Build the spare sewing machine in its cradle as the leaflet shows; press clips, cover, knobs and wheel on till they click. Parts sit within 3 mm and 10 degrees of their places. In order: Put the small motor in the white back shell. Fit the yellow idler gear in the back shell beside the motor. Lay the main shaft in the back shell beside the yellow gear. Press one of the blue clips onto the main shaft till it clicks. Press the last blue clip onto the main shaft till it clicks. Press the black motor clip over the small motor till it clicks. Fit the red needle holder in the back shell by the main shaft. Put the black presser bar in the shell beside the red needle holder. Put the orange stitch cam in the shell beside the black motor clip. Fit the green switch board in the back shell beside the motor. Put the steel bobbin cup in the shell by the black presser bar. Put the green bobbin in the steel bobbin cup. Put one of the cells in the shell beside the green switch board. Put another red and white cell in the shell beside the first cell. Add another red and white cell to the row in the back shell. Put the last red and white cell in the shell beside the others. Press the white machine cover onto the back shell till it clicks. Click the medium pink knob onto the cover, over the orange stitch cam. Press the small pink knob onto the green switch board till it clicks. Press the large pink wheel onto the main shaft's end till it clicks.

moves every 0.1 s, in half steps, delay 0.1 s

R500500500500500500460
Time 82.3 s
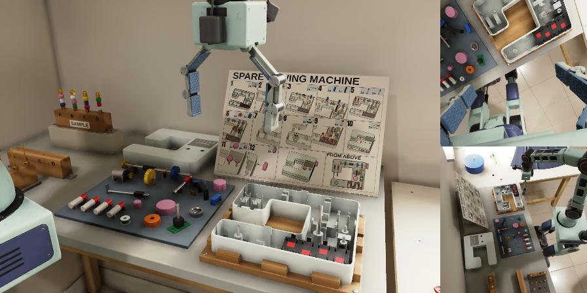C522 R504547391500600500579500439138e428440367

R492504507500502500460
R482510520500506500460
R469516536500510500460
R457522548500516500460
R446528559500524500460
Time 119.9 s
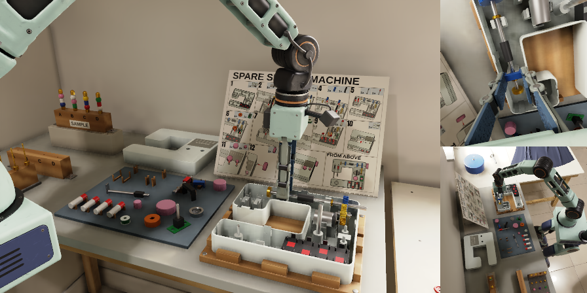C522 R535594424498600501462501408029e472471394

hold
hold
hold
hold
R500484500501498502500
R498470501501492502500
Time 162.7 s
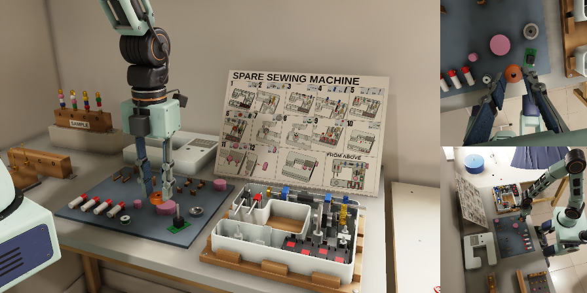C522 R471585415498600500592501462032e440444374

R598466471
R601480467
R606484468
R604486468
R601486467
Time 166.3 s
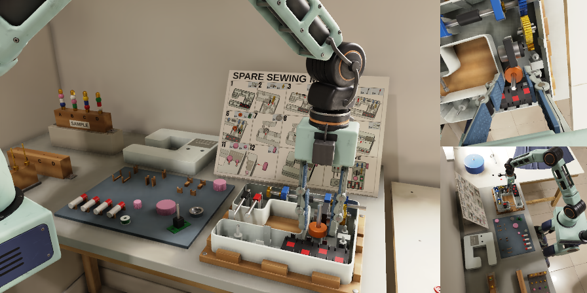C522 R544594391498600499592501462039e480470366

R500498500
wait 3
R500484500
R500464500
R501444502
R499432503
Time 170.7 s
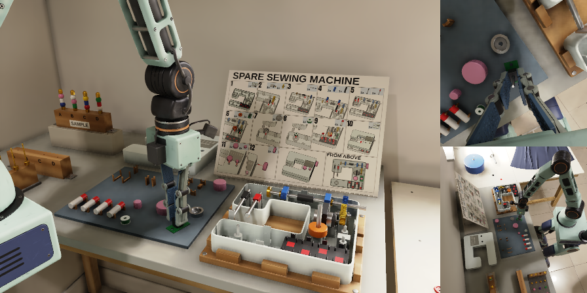C522 R477603413498600500570501429015e454453384

hold
R502486499
R504470498
R513452495500498500500
R527442493500494500500
R554440484498492501500
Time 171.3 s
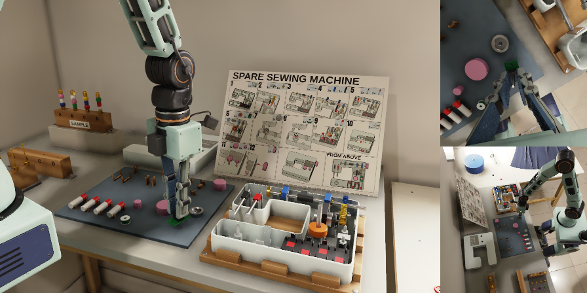C522 R479594412498600500571501430015e448448377

R578446479498490501500
R591454474500488500500
R598460471500486500500
R599470468500484500500
R599478468499484498500
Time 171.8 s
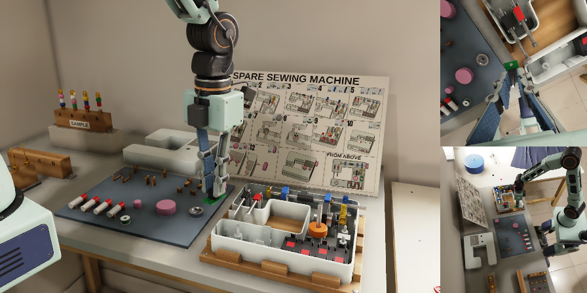C522 R502581406497600500579502439015e453449370

R600480465499484498500
R600480465499484498500
R600480465499484498500
R599482466499484498500
R600486465499486498500
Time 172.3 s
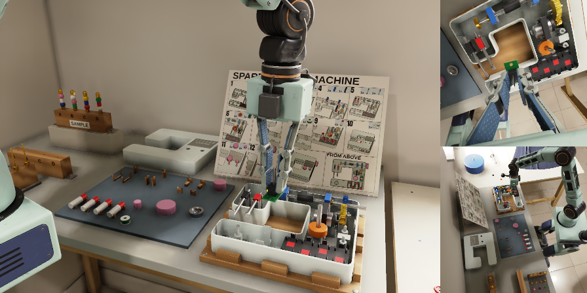C522 R530575396497600499588502452015e466457366

R599494466501488497500
R589516470501488497500
R574538476499490498500
R549548487
R524544495
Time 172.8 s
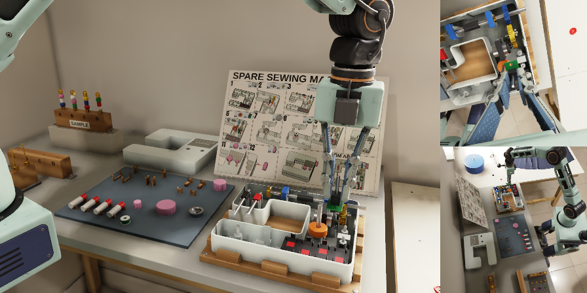C522 R553580388497600499592502462015e481471364

R508526499
hold
hold
hold
hold
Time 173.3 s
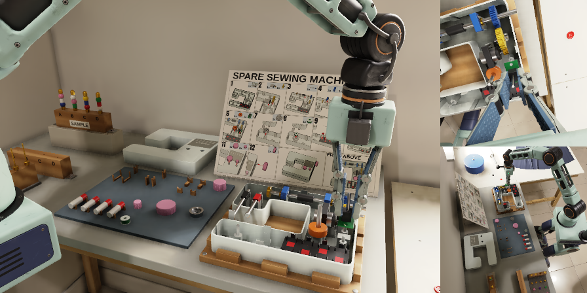C522 R555584387498600499592501462015e482473364

R500520500
R498538501e514518492
R498534501501500502500e512516493
R500520500
R500516500
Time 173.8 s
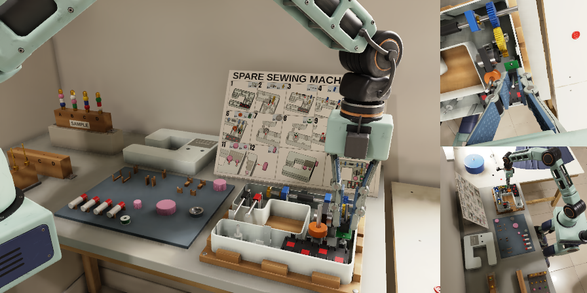C522 R555591388498600499592502462015e485476363

R500518500
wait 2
R500502500
hold
R500502500500500500510
R500502500500500500509
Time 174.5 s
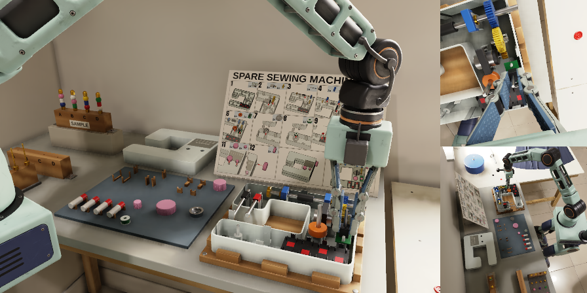C522 R555593388498600499592502462015e485477364

hold
hold
hold
hold
R500482500
R500464500
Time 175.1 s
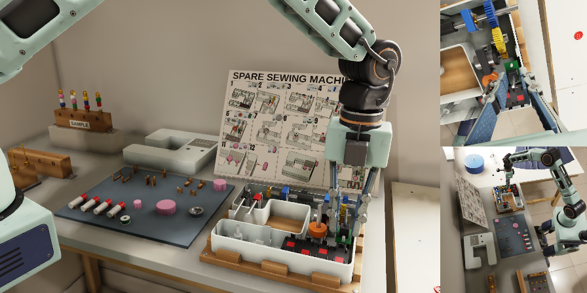C522 R555593388497600499592502462024e485476364

R500442500
R495430504
R468438517
R438456534500500500520
R419482544
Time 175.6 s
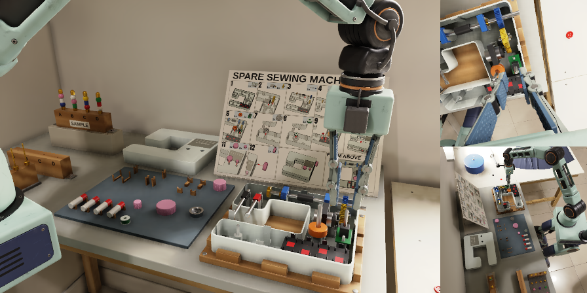C522 R550578390498600500592502462024e476466364

R412504549
R409516548
R409518548
R411520547
R411524547
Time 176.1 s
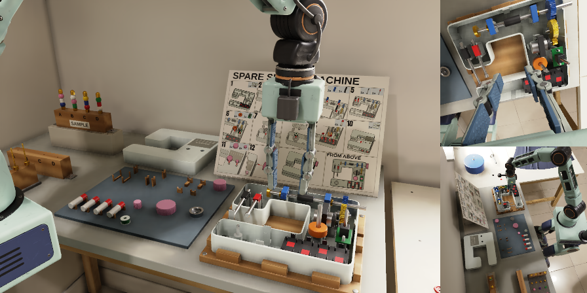C522 R526579403499600499592501462044e464456370

R411526547
R411526547
R413526546
R415530546
R419536544
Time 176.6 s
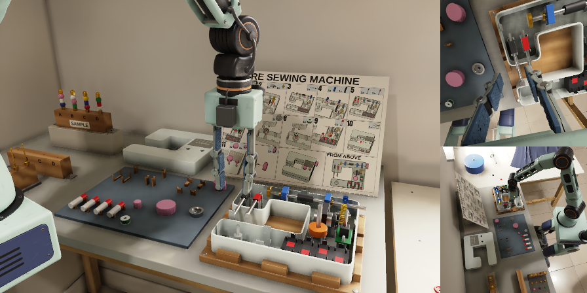C522 R502586416498600499592501461044e456453377

R427540538
R447536528e503508523
R463530520
R480516510
hold
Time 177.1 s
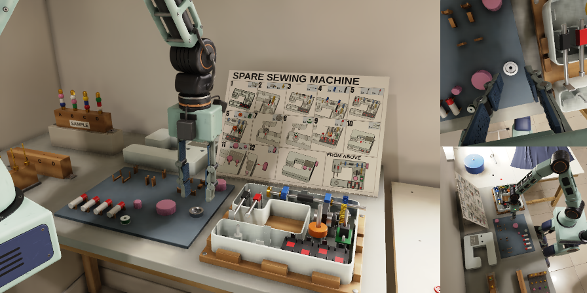C522 R486596425498600499592501461044e456454384

hold
R502500499
hold
hold
R500518500
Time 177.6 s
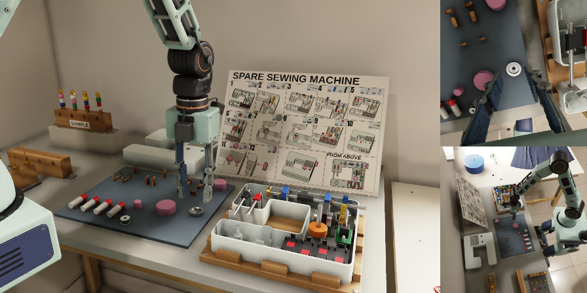C522 R486596425498600499592502461044e456454384

R500534500
R500536500
R498530501
R498522501
R500512500
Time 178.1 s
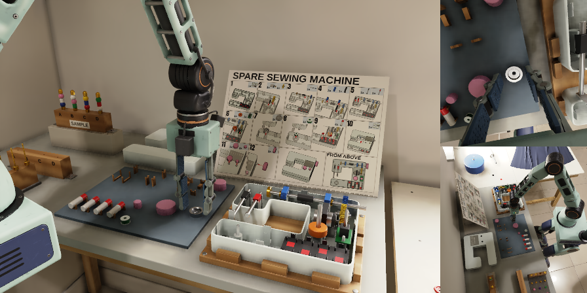C522 R486604425498600499592502461044e460459388

R500506500
hold
hold
R500500500500500500480
hold
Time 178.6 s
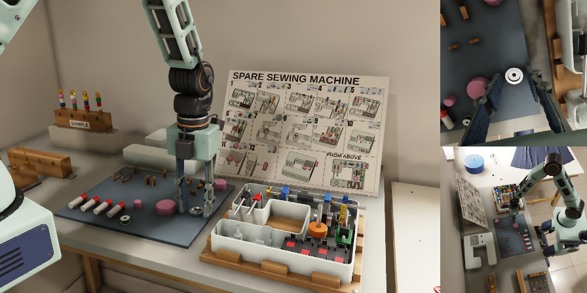C522 R486605425498600499592502461043e461459388

hold
hold
hold
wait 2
R500498500500500500490
hold
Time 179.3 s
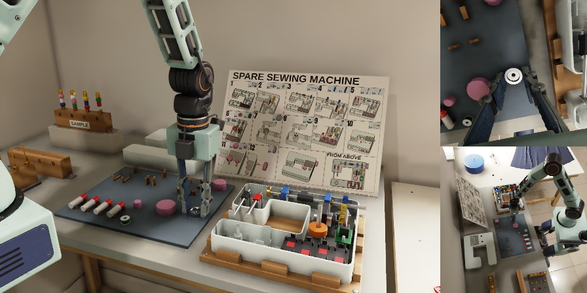C522 R486605425498600499592502461031e461459388

R500500500
hold
hold
hold
R500486500
R503472497
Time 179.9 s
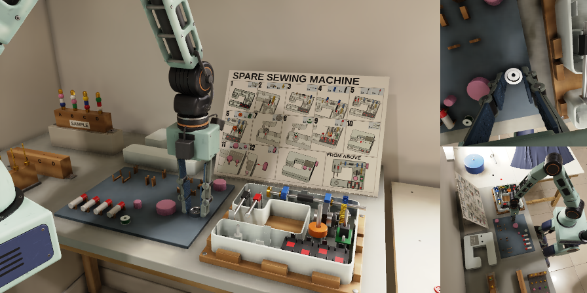C522 R486605425498600499592502461030e460458388

R509456485
R517448472
R528442452
R538444435
R546452423
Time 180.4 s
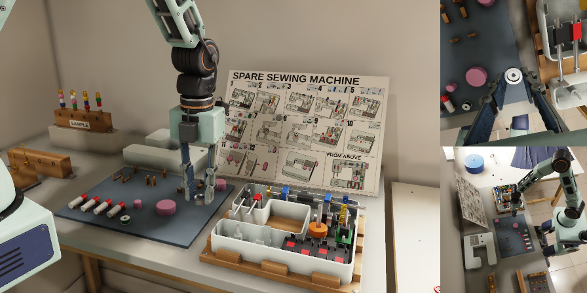C522 R491591417498600499592501461030e454451376

R549464419
R552482421
R552496427
R543508441
R532512461
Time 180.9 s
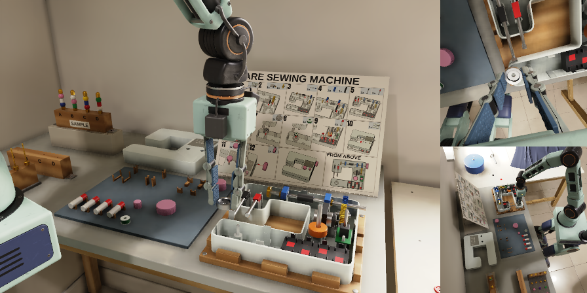C522 R504585396497600500592502461030e455450366

R516510481
hold
hold
hold
R500512500
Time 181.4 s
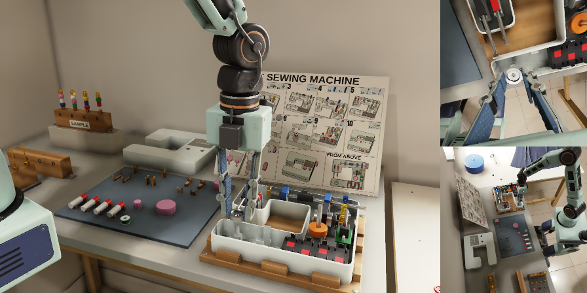C522 R507587392498600499592502462030e456451365

R500524500
R500524500
R498518501
R498520501
R498526501
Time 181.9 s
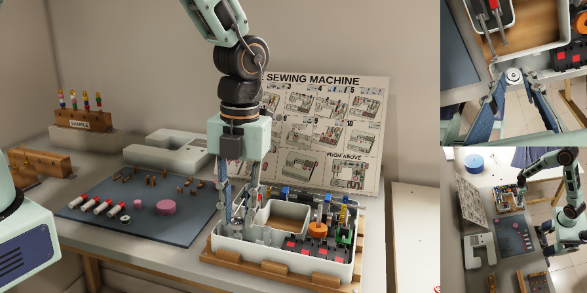C522 R507592392498600499592502461030e460453366

R498522501
R498514501
hold
hold
hold
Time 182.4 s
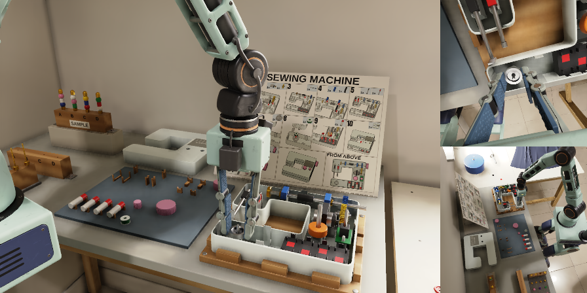C522 R507596392498600499592501461030e463455367

R498500501500500500510
R498500501500500500507
hold
R502500499
hold
hold
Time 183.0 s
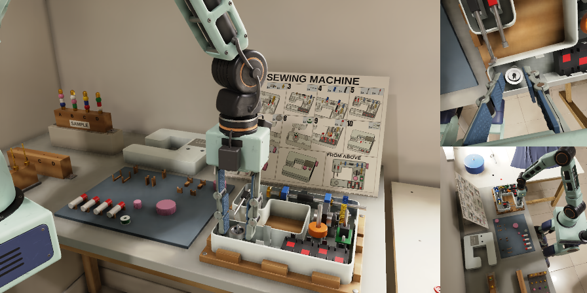C522 R507596392498600499592501461038e463455367

hold
R500484500
R497466503
R484450509
R467448514
